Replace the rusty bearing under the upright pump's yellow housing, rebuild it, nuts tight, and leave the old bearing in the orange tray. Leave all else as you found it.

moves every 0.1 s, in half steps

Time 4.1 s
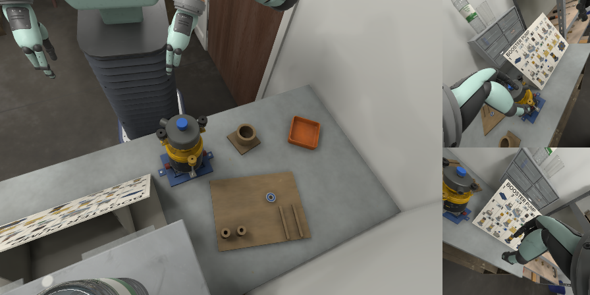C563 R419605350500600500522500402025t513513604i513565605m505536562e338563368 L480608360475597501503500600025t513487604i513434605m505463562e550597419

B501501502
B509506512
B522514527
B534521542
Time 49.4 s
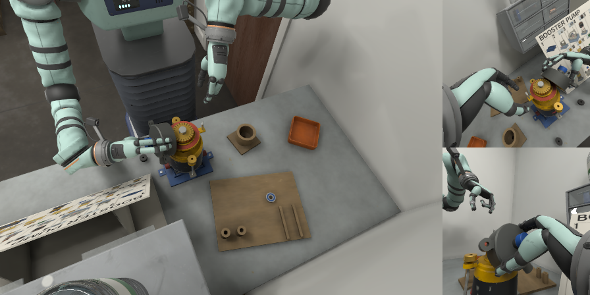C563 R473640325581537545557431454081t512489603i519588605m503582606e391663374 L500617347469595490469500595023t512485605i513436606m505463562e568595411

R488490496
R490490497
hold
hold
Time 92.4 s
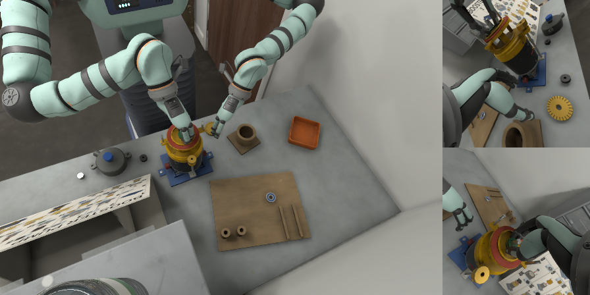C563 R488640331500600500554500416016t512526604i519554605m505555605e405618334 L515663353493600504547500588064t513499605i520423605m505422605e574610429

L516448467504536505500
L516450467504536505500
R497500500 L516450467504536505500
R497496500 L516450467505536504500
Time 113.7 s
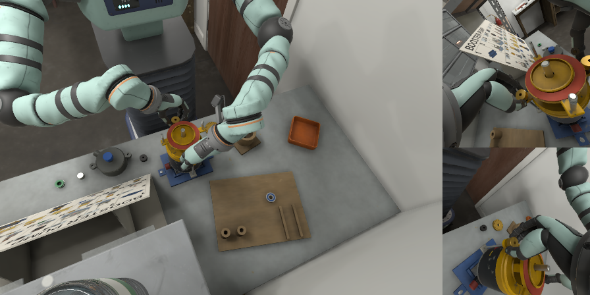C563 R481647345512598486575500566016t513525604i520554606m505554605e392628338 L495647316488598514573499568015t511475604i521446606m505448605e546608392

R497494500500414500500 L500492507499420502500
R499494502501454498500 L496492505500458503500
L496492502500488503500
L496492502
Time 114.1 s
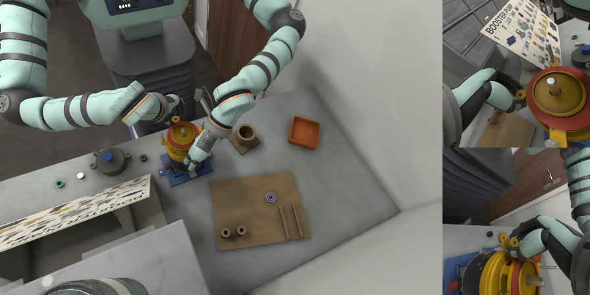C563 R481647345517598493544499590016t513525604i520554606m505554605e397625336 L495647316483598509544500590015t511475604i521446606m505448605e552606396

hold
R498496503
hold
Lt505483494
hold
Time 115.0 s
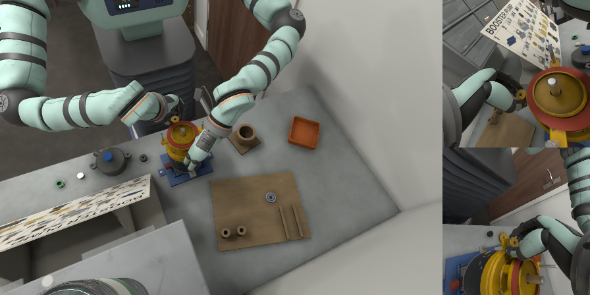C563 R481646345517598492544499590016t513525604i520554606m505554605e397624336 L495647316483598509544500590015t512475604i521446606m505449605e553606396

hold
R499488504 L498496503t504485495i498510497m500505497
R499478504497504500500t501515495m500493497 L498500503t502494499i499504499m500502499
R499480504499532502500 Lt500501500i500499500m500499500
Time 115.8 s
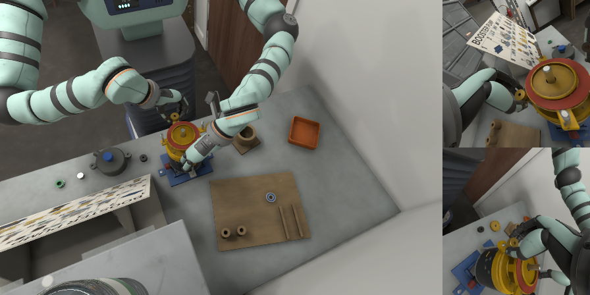C563 R481643345510598484585500553017t512525604i520554606m505554605e391625337 L495647316488598514575499566021t512478604i520443606m505446605e548607392

Rt502514496i499491498 L497498500500592500500t500502500m500497500
L496498502500576500500
Ri498492497 L498496503500558500500m500498500
L498494503498550499500t501500500
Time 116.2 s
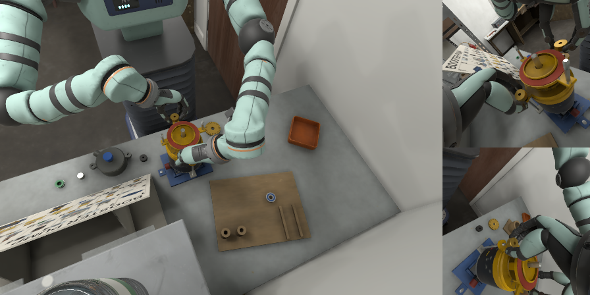C563 R481643345510598484586500551016t512525604i520554606m505554605e390625337 L495647316496598519598501518025t512480604i521441606m505443605e531605382

L499496504498542499500i500501499
L500498507500524497500
hold
hold
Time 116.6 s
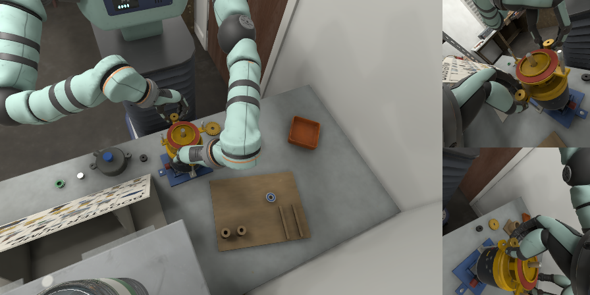C563 R480643345510598484586500551017t512525604i519554605m505554605e390625337 L494647316499598519600500502025t512480604i520442605m505442605e518600378

hold
L501496506500500500500
hold
hold
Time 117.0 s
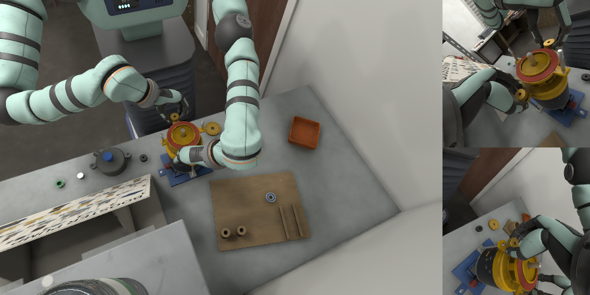C563 R480643345510598484586500551017t512525604i519554605m505554605e390625337 L494647316499598519600500502025t512480604i520442605m505442605e516599377

R500496503
L501496508
hold
hold
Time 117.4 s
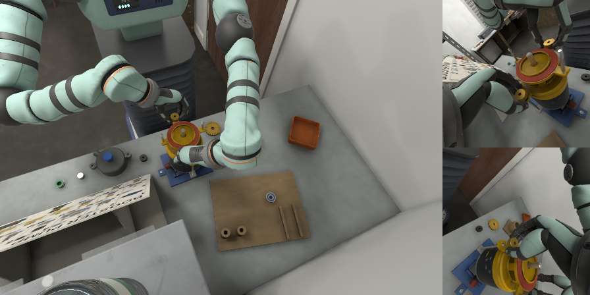C563 R481643345510598484586500551017t512525604i519554605m505554605e390625337 L494647316499598519600500502025t512480604i520442605m505442605e516599377

Lt500499500m501501500
Lt500495500i500504500m501505500
L500496507
Lt500495500m500505500
Lt501500500i499500500m500501500
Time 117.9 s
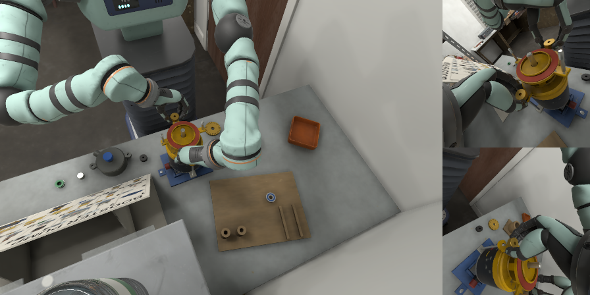C563 R481643345510598484586500551017t512525604i519554605m505554605e390625337 L494647316499598519600500502018t513476604i520444605m505446605e516599377

Lt501493498i499503499m499503498
Lt501487496i499506498m499506497
Lt502483494i499509497m499508496
hold
Lt502484495m500507498
Li498509498m500506498
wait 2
L501494506500486500500
L501494506500466500500
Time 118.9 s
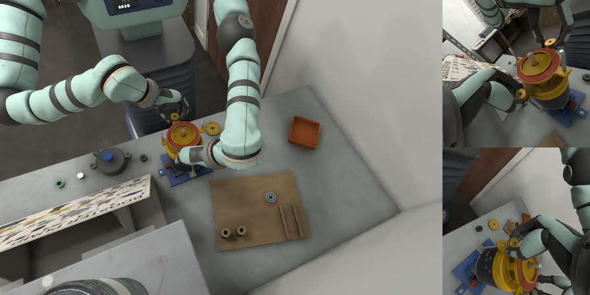C563 R480643345510598484586500551017t512525604i519554605m505554605e390625337 L494647315499598519600500507015t512474604i520445605m505449604e520601378

L501496508499456502500
Rt503514496 L501496508499454502500
L500494507500440500500
L501494506500422500500e580506547
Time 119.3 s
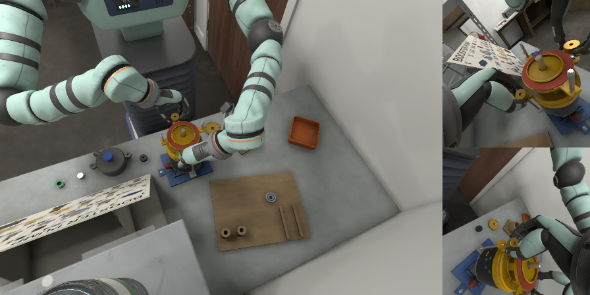C563 R481643345510598484586500551017t513525605i519554605m505554605e390625337 L495647316492598517590499544015t511474604i520445605m505448604e539607387

L502494507499410502500
L501492506499406502500
L498492506499430502500
L498490503499470502500
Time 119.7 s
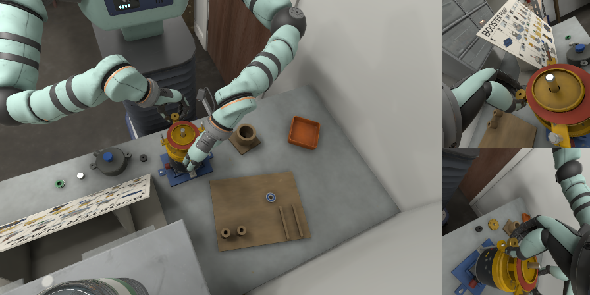C563 R481643345510598484586500551017t513525605i519554605m505554605e390625337 L495647317484598509547500588015t511474604i520445605m505448605e553604395

hold
hold
hold
Lt503485495m500505498
L496496502t502493498i499504499m500503499
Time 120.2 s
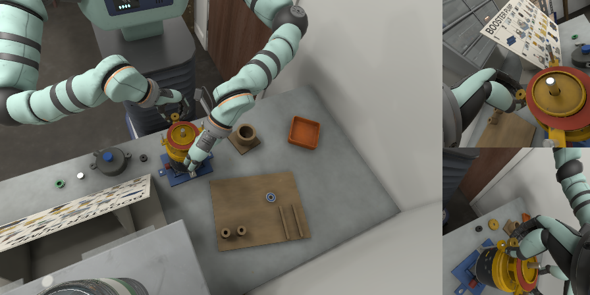C563 R481643345510598484586500551017t513525605i519554605m505554605e390625337 L495647316483598508544500590015t511474604i520445605m505448605e553603395

L498498503t500501500i500499500m500500499
L498498503m500499500
L498498503500506500500t500501500i500498500m500498500
L497498500500540500500t500502500i500498500m500498500
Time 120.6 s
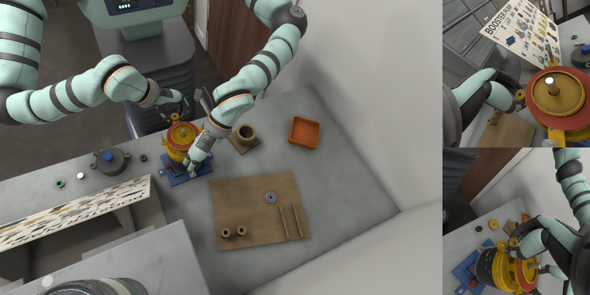C563 R481643345510598484586500551017t513525605i519554605m505554605e390625337 L495647316483598509546500589019t510476604i520443605m505447605e553604395

L497498500501576498500i500498500m500498500
L497498500500590500500t501502500i500499500m500498500
L496496499499590502500
L496496502497576500500
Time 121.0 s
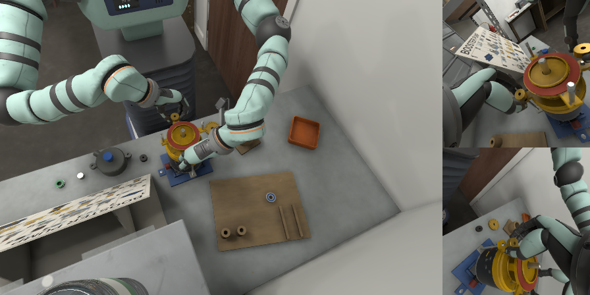C563 R481643345510598484586500551017t513525605i519554605m505554605e390625337 L495647316491598517589500545023t511478604i520442605m505444605e540606387

L498496503498558499500m500499500
Rt501514496i499492498 L498496503500550497500t501501500
L499496504500544497500m501499500
L498498506500524497500
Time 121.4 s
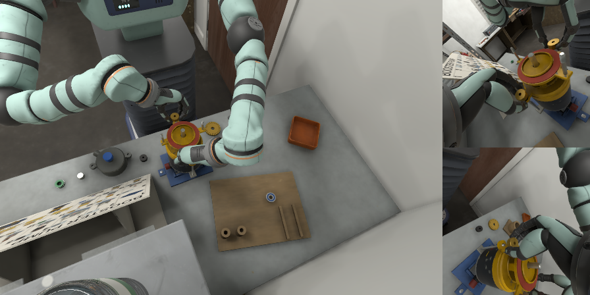C563 R481643345510598484586500551017t513525605i519554605m505554605e390625337 L494647316498598519600501506024t512479604i520442605m505443605e520601378

L500498507500506497500
Lm500499501
L502494507500500500500
Lt501500500m500499500
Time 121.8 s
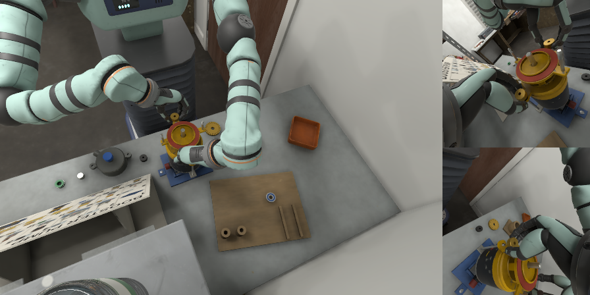C563 R481643345510598484586500551017t513525605i520554606m505554605e390625337 L495647316499598519600501502025t512479604i520442605m506442605e517599377

hold
Lt501497501i500504500m500504500
L500498507t500496500i500505500m500505500
Lt500496500i500506500
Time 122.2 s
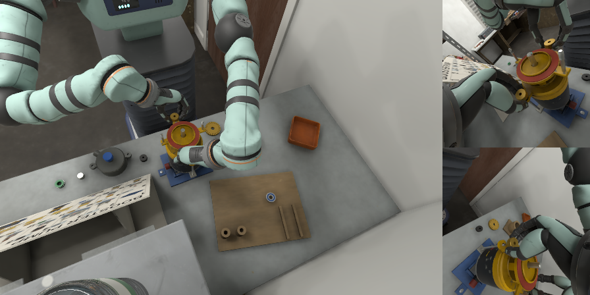C563 R481643345510598484586500551017t513525605i520554606m505554605e390625337 L494647315499598519600500503021t513477605i520444606m506445605e516599377

Lt500495500i500501500m500505500
Lt500496499i500503499m500501499
L500496507t501490497i499506498m500504498
Lt501488496i499508498m500504498
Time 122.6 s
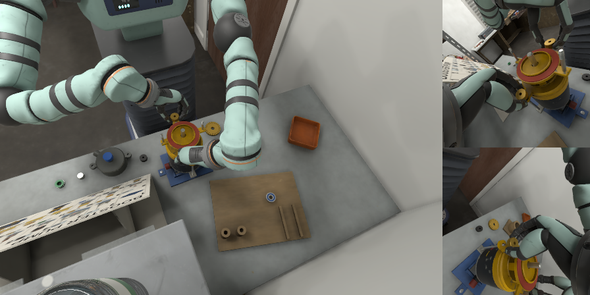C563 R481643345510598484586500551017t513525605i520554606m505554605e390625337 L494647315499598519600500503017t513475604i520445606m506448605e515599377

hold
Lt501488497i499509498m499504499
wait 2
Lt502488497
L500496507500496500500
L500496507500480500500
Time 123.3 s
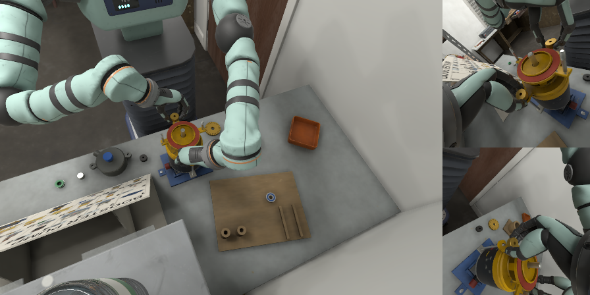C563 R480643345510598484586500551017t513525605i520554606m505554605e390625337 L494647315499598519600500506015t512476605i521446606m505450604e516599377

L501496508500464500500
L503496510500456500500
L501494508499454502500t504484495i498509497m500503498
L501494506499438502500t505483495i498510497m500505498
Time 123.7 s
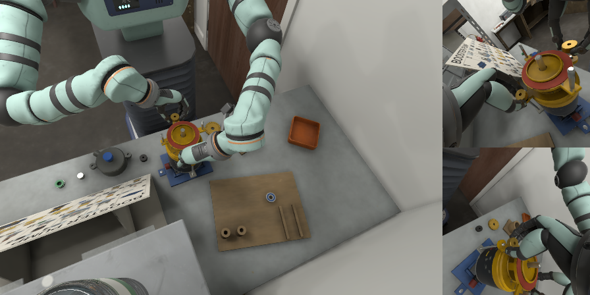C563 R481643345510598484586500551017t513525605i520554606m505554605e390625337 L494647316493598517592500540015t511475604i521446606m505449604e536606385

L501494506500418500500t505482494
L502494507500408500500
L500494507499408502500i498510496
L496492505498438503500e531472519
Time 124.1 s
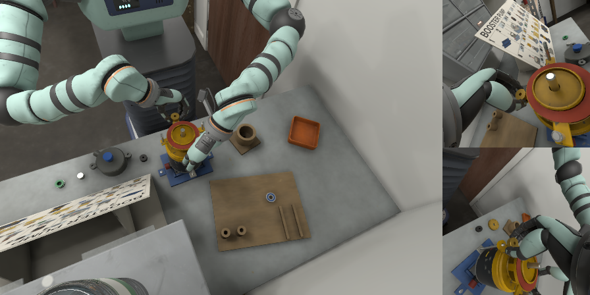C563 R481643345510598484586500551017t513525605i520554606m505554605e390625337 L495647316484598509549500587014t511474604i521446606m505449605e551604394

L496490502499476502500e508484503
Rt500514496m501495498 L497492500e497496498
hold
Lt506483494i498511497
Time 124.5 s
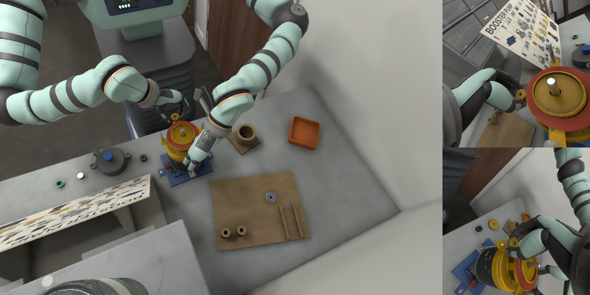C563 R481643345510598484586500551017t511525604i520554606m506554605e390625337 L495647316483598508544500590014t511474604i521446605m505449605e553602395

hold
Lt505486495i498510497m500504498
L496494502t502494499i499504499m500502500
L497498500t499500500i500500499m500499500
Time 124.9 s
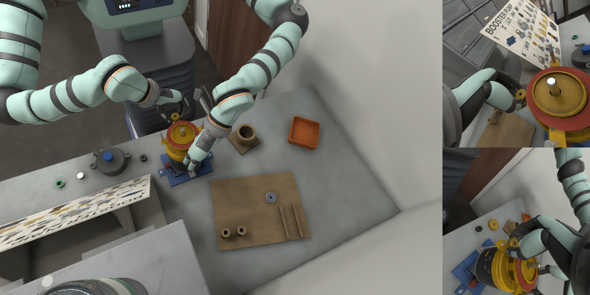C563 R481643345510598484586500551017t511525604i520554606m506555605e390625337 L495647316483598508544500590016t512475604i521445606m504449605e553602395

Rt503514496 L497500500t499501500i500499500
L496498502500502500500t500501500i500498500m500498500
L496496502500532500500t500502500i500498500m500498500
L497498500500570500500t501503500i500497500m500497500
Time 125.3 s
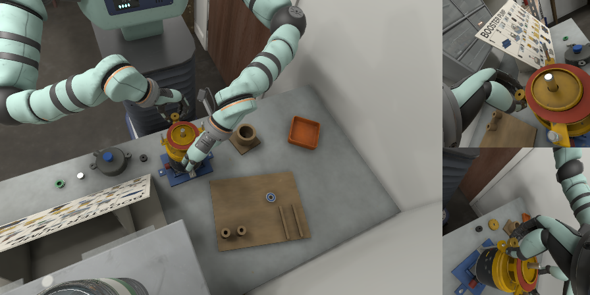C563 R481643345510598484586500551017t512525604i520554606m506555605e390625337 L495647316485598511559500581020t510477604i521443606m504446605e552603394

L497498498500590500500i500498500
L496496499500594500500i500499500m500498500
L494496501498578499500i500501500
Rt504514496m499494498 L496496502498558499500
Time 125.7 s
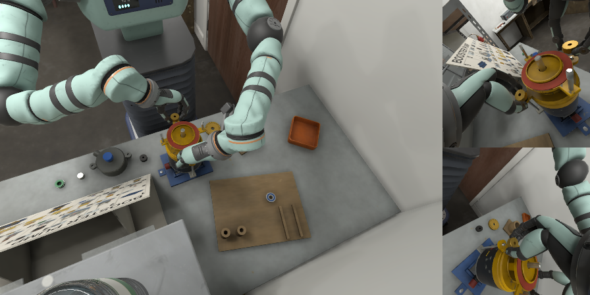C563 R481643345510598484586500551017t512525604i520554606m506555605e390625337 L494647316494598518595500530024t511479604i521442606m504444605e537605385

L498496503498548499500t501500500m501499500
L499496502500546500500i499500500
L499496504501532498500t501500500m501499500
L498496509500512497500t501500500
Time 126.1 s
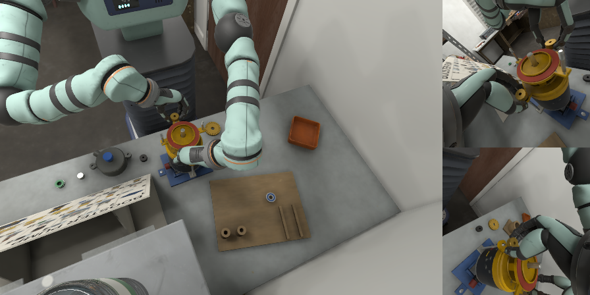C563 R480643345510598484586500551017t513524605i520554606m505554605e390625337 L494647315498598519600501503024t512479604i520442606m505443605e516599377

hold
hold
hold
hold
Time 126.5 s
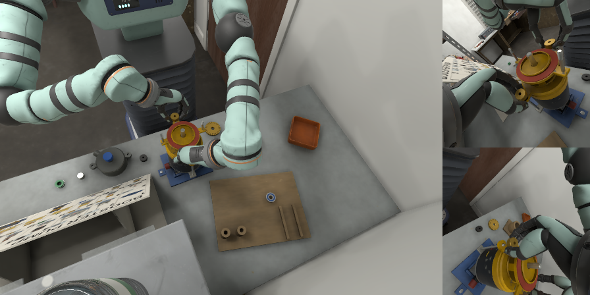C563 R481643345510598484586500551017t513524605i520554606m505554605e390625337 L494647315499598519600500503024t512479604i520442606m505442605e516599377

Lt500496500i500505500m500503500
Lt500495500i500506500m500504500
L500496507i500506500m500504500
Lt500501500i500500499m500504500
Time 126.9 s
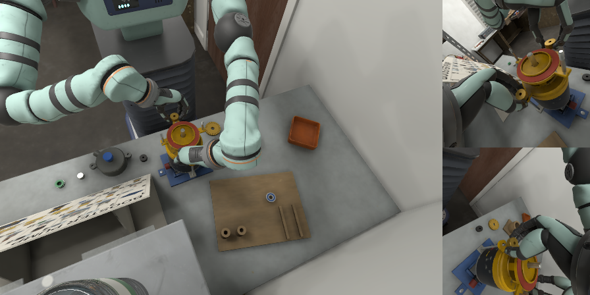C563 R480643345510598484586500551017t513524605i520554606m505554605e390625337 L494647315499598519600500503019t513477605i520444606m505446605e516599377

Rt501514496 Lt500501500m500504500
Lt500497499i499505499m500501500
Lt501490498i499509499m500503499
Lt501486496i499510498m500504497
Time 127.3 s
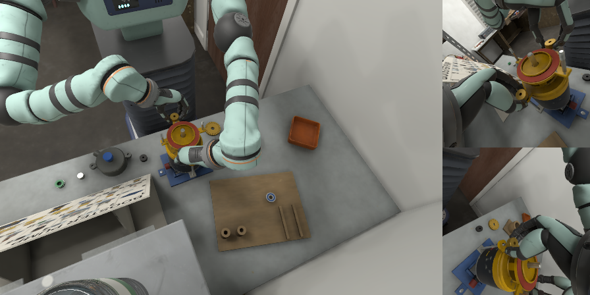C563 R480643345510598484586500551017t513525605i520554606m505554605e390625337 L494647315499598519600500503017t513476604i520445606m505447605e516599377

Lt501488497m500504498
Lt501487496i499510497m500504498
hold
hold
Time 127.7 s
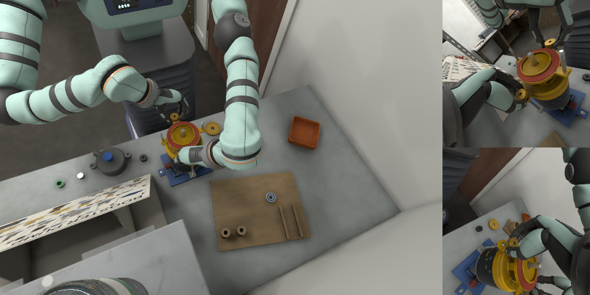C563 R481643345510598484586500551017t513525605i520554606m505554605e390625337 L494647315499598519600500503016t512475604i521445606m506448605e516599377

L500498507500496500500t502489497
L500496507500480500500
L501496508500464500500e591542530
L504496508499458502500t504487496
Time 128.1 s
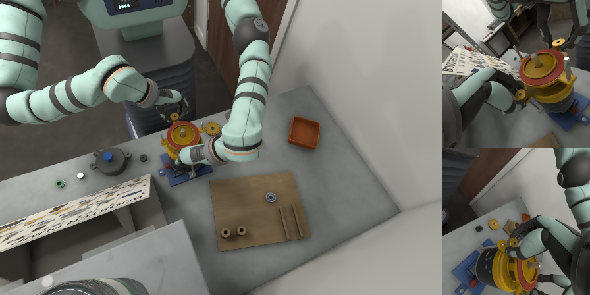C563 R481643345510598484586500551017t513525605i520554606m505554605e390625337 L494647316496598519598500521015t510475604i521446606m506448604e527604381

L502494507499456502500t505486496i497510497m499504499
L502494507500442500500t506484495i497511496m499505498
L502494507500420500500t506483495i497512496m499506498
L502494507499408502500
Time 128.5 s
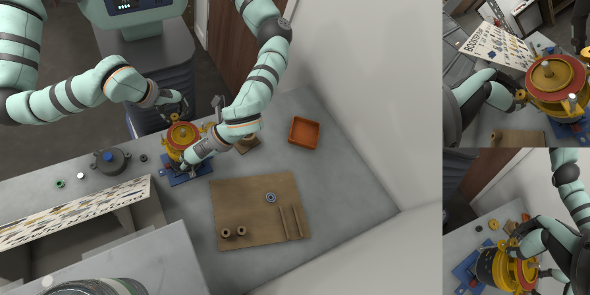C563 R481643345510598484586500551017t513525605i520554606m505554605e390625337 L495647316489598514575499567015t511475604i520446606m505449604e544608390

L501494506499406502500m500505498
L498492506500434503500t506483495
hold
L497492500499494502500
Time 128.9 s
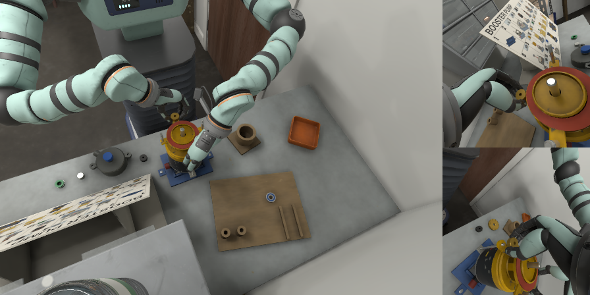C563 R481643345510598484586500551017t513525605i520554606m505554605e390625337 L495647316483598509545500590015t511475604i520446606m505449604e552606395

hold
hold
hold
L496496502t504489497i499508498m500503499
L497500500t501497500i500502500m500501500
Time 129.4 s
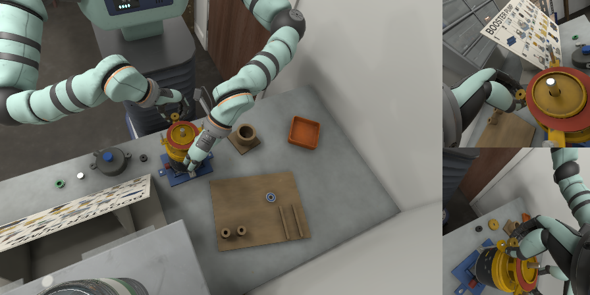C563 R481643345510598484586500551017t513525605i520554606m505554605e390625337 L495647316482598508544500590015t511475604i520445606m505449604e553606396

Lt500501500i500499500m500499500
L496498502501508498500t500502500i500499500m500499500
L497498500501540498500t501502500i499498500m500498500
L496498499500576500500t501502500i500498500m500497500
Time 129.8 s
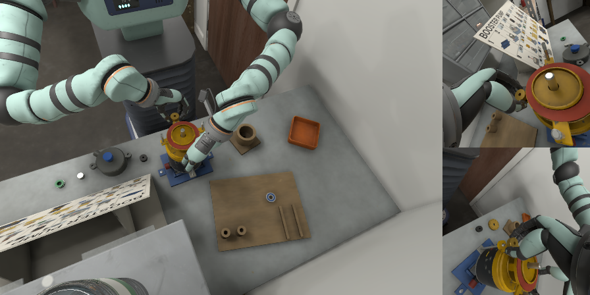C563 R481643345510598484586500551017t513525605i520554606m505554605e390625337 L495647316485598512562499579020t511477605i520443606m504446605e551607394

L496498499500592500500t500503500i500497500m500497500
L496496499500592500500m500497500
L496496502497574500500t500501500
L498496503498554499500t501500500i500500499m501499500
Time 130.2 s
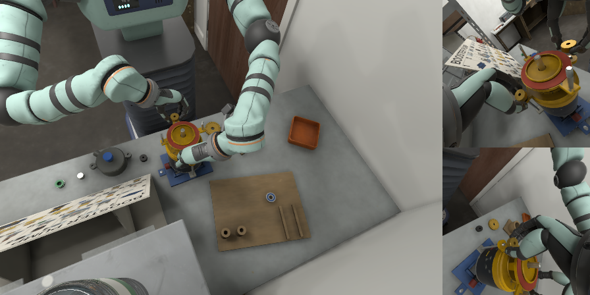C563 R481643345510598484586500551017t513525605i520554606m505554605e390625337 L494647316494598518596501528025t511479605i520441606m504443605e535606385

L499496502500546497500i500501499
L498496503498544499500t502500500m501499500
L498496506500528500500
L498496509501510498500
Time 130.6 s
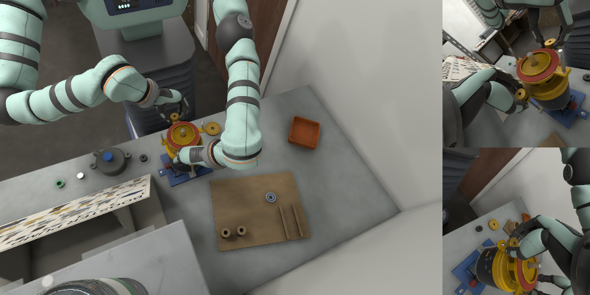C563 R480643345510598484586500551017t513525605i520554606m505554605e390625337 L494647315498598519600501503025t512479605i520442605m505442605e517600378

Rt500514496
L502496507
hold
hold
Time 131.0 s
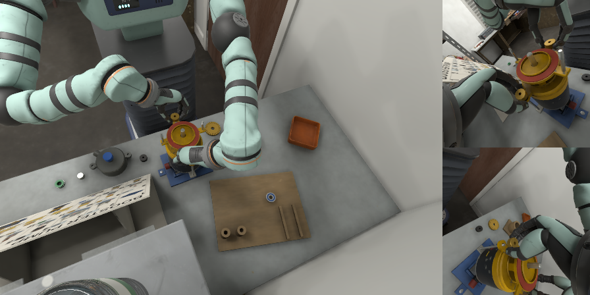C563 R481643345510598484586500551017t511525604i520554606m505554605e390625337 L494647315499598519600500502025t513479605i520442605m506442605e514598377

hold
hold
Lt500495500i500504500m500503501
Rt503514496 Li500505500m500504501
Lt500495500m500504500
